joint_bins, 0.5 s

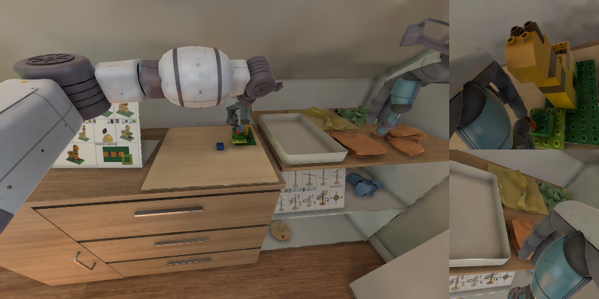R joints 152 66 -94 119 74 -88 67, 697 -310 1070, 1 0 -100, 96 -26 1, 45, tips 22 25 154, 30 91 155, 6 91 155. L joints 136 29 -95 97 65 -102 109, 826 82 936, -2 -1 -100, -71 -70 2, 0, tips 24 -45 133, 28 -68 135, 9 -55 79. Torso joints 284. Base. Camera 262 17 1248, 79 16 -59, 20 -98 0

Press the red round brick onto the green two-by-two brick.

128 128 128 128 128 128 128 97 128 128 128 128 128 128 128 128 128 127 128 128 129 127 128 129 1 128 128 128 128 128 128 128 128 128 128 128 128 128
